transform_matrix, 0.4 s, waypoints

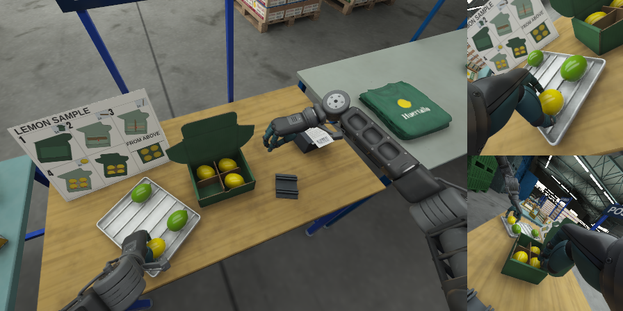R 551 -283 177, 8 41 -91, 18 89 42, 0, tips 14 40 123, 23 47 125, 6 49 125, -10 41 61. L 419 166 41, -4 -5 -100, -99 -11 4, 34, tips 15 -13 124, 15 -80 125, 6 -44 68, -10 -41 60. Camera 225 -26 727, 51 -20 -83, -37 -93 0
right matrix: -0.980 0.180 0.080 0.551 0.197 0.891 0.409 -0.283 0.002 0.417 -0.909 0.177; gripper: 0.000; thumb: 0.014 0.040 0.123; index: 0.023 0.047 0.125; middle: 0.006 0.049 0.125; ring: -0.010 0.041 0.061
left matrix: 0.114 -0.993 -0.037 0.419 -0.993 -0.112 -0.046 0.166 0.042 0.042 -0.998 0.041; gripper: 0.034; thumb: 0.015 -0.013 0.124; index: 0.015 -0.080 0.125; middle: 0.006 -0.044 0.068; ring: -0.010 -0.041 0.060

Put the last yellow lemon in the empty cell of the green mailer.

right thumb: 0.013 0.042 0.122; index: 0.024 0.049 0.125; middle: 0.006 0.048 0.124
left matrix: 0.088 -0.995 -0.038 0.423 -0.995 -0.086 -0.046 0.160 0.042 0.042 -0.998 0.100; gripper: 0.019; thumb: 0.016 -0.027 0.122; index: 0.016 -0.064 0.124; middle: 0.006 -0.044 0.064; ring: -0.010 -0.042 0.057
